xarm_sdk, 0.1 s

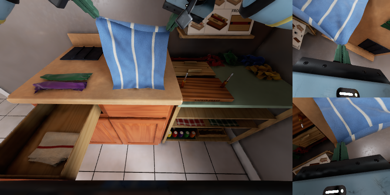R 608 -82 1170, 69 21 -69, 0 96 30, 2. L 621 169 1204, 69 -23 -68, 4 96 -29, 1. Base. Head 0 49. Camera 209 0 1258, 66 0 -75, 0 -100 0
right.set_servo_cartesian([608.2, -82.2, 1170.2, 156.8, 41.4, 164.0])
right.set_gripper_position(12)
left.set_servo_cartesian([621.3, 169.4, 1203.7, -157.1, 42.2, -166.4])
left.set_gripper_position(11)
base.move(0.0, 0.0, 0.0)
head.move(0.0, 48.6)

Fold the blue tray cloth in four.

right.set_servo_cartesian([629.6, -82.1, 1155.0, 156.6, 41.5, 163.9])
right.set_gripper_position(5)
left.set_servo_cartesian([642.4, 169.0, 1189.5, -157.0, 42.3, -166.4])
left.set_gripper_position(0)
head.move(0.2, 48.6)
